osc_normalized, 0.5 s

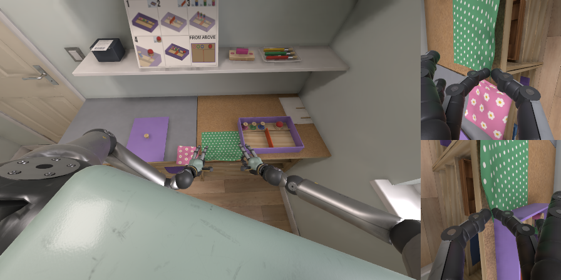R 504 -46 55, 50 56 -66, 65 26 71, 0, tips 0 -8 146, 23 89 140, 0 7 149, -23 78 145. L 423 171 54, 74 -7 -67, -66 -25 -71, 0, tips 0 9 146, 23 -78 145, 0 -8 148, -23 -78 145. Base. Head 19 57. Camera 120 23 798, 51 17 -84, 32 -95 0

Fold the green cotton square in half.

[0.000, 0.000, 0.000, 0.000, 0.000, 0.000, 1.00, 0.000, 0.000, 0.000, 0.000, 0.000, 0.000, 0.000, 0.000, 0.000, 0.000, 0.000, 0.000, 0.000, 0.000, 0.000, 0.000, 0.000, 0.000, 1.00, 0.000, 0.000, 0.000, 0.000, 0.000, 0.000, 0.000, 0.000, 0.000, 0.000, 0.000, 0.000, 0.000, 0.000, 0.000, 0.000, 0.000]
